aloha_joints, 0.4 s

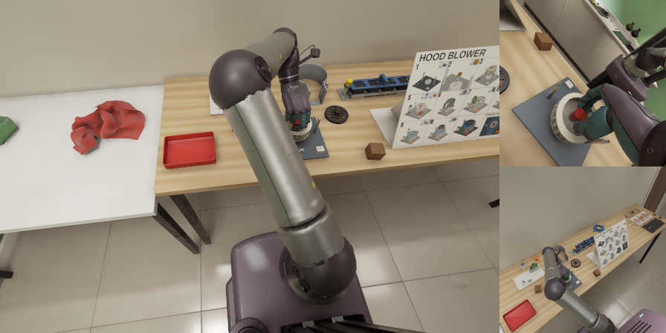R joints -26 53 -50 75 15 98 138, 504 -71 80, 0 1 -100, -95 -32 0, 27, tips 15 27 124, 24 69 125, 6 67 125, -11 43 56, -22 42 51. Torso joints 656. Base. Camera 10 146 646, 51 -7 -86, -13 -99 0
[-0.455, 0.916, -0.880, 1.310, 0.269, 1.716, 2.406, 0.28, 0.015, 0.027, 0.124, 0.024, 0.069, 0.125, 0.006, 0.067, 0.125, -0.011, 0.043, 0.056, -0.022, 0.042, 0.051, 0.656, 0.000, 0.000, 0.000]

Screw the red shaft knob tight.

[-0.473, 0.907, -0.879, 1.326, 0.237, 1.687, 2.365, 0.33, 0.015, 0.024, 0.124, 0.024, 0.070, 0.125, 0.006, 0.070, 0.125, -0.010, 0.042, 0.062, -0.021, 0.039, 0.057, 0.656, 0.000, 0.000, 0.000]
